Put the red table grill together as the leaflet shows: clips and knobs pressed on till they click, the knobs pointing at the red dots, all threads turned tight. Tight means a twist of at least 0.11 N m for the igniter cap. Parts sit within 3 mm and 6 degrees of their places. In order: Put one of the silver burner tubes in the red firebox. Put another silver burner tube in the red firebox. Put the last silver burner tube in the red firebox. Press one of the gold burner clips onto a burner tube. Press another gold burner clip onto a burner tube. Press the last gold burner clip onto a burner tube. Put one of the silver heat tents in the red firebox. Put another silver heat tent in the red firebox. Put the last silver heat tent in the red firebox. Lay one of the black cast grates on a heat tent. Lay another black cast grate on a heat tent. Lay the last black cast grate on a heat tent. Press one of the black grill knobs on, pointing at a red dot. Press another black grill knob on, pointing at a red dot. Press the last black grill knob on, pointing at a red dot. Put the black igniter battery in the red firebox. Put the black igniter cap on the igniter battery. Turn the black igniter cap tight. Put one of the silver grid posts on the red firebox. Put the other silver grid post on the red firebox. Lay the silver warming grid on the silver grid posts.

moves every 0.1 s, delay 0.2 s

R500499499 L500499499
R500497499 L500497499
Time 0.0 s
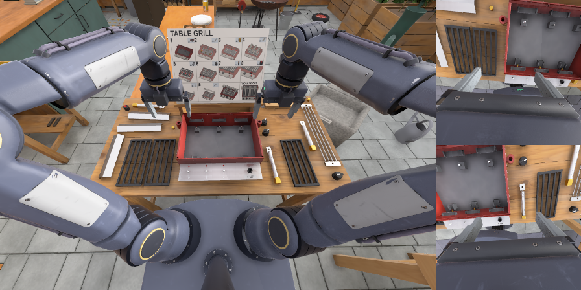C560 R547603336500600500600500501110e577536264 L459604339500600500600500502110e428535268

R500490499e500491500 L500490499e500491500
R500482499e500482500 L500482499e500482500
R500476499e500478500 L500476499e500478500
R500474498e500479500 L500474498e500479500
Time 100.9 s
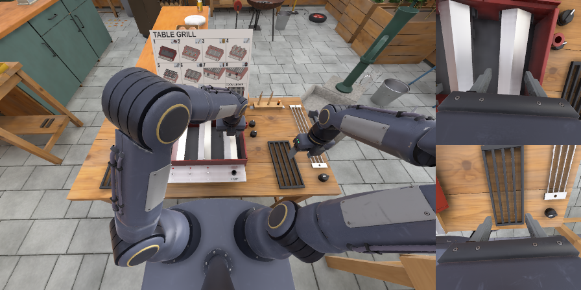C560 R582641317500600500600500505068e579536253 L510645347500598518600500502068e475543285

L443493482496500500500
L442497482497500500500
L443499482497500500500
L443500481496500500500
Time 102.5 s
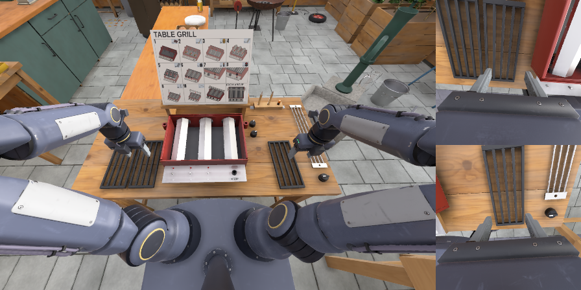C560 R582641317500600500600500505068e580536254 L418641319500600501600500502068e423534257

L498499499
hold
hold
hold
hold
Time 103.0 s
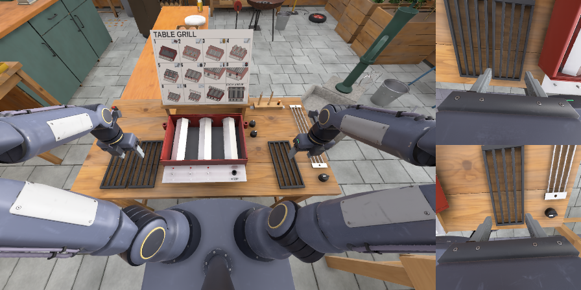C560 R582641317500600500600500505068e580536254 L414641317500600501600500502068e423535255

L502500499
hold
hold
hold
L499509503
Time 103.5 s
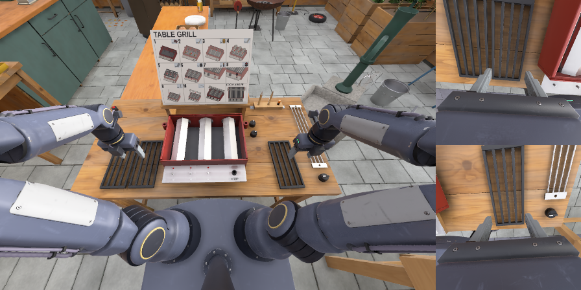C560 R582641317500600500600500505068e580536254 L415641317500600501600500502068e423535255

L499519508
L499529512e515502541
L500534513500500500500
L499539512
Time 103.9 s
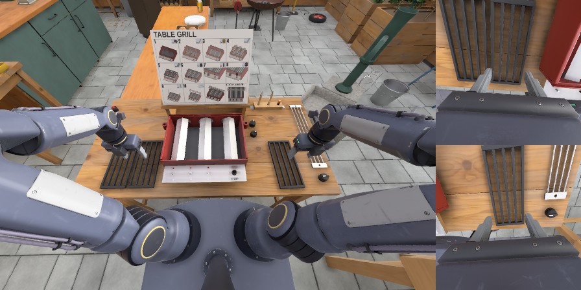C560 R582641317500600500600500505068e580536254 L414647320500600500600500502068e425535261

L499540510
L499536506
L500531502
L500523500
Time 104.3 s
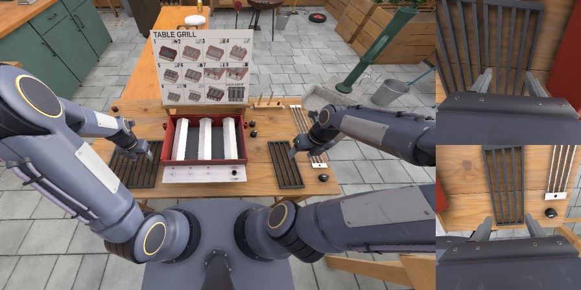C560 R582641317500600500600500505068e580536254 L414664325500600500600500502068e429539282

L500515499
L500507499
hold
hold
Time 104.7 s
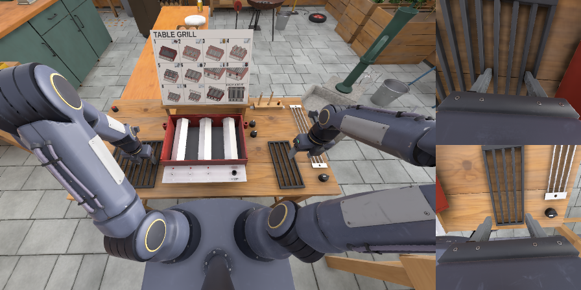C560 R582641317500600500600500505068e580536253 L414673325500600500600500502068e428545291

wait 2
L500499499500500500460
L500499499500500500460
L500499499500500500460
hold
L500500500500500500460
L500500500500500500490
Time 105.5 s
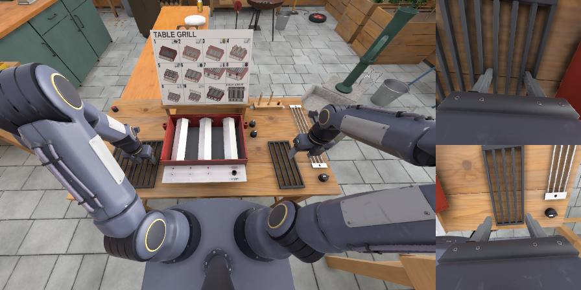C560 R582641317500600500600500505068e580536254 L414673325500600500600500502060e428545292

L500493500500500500490
L500481500500500500490
L501466500
L505451500
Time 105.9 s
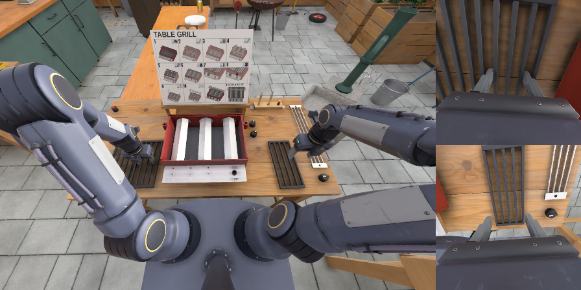C560 R582641317500600500600500505068e580536253 L414672325500600500600500502060e428545291

L511443502
L518441505
L527445509
L536450511
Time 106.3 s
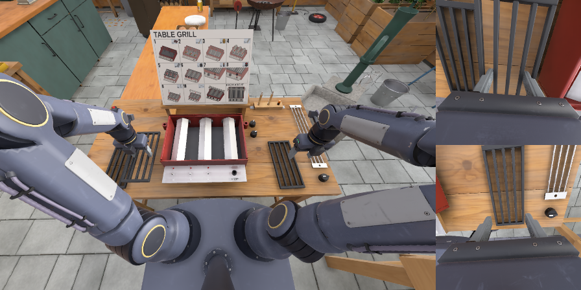C560 R582641317500600500600500505068e580536253 L417651326500600500600500502060e430537276

L545457514
L551466515
L556476516
L558483517
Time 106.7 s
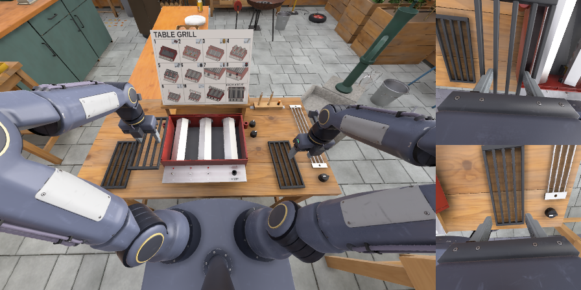C560 R582641317500600500600500505068e580536254 L434632332500600500600500502060e430534264

L559487518e531500518
L560490518
L557492516
L552493515
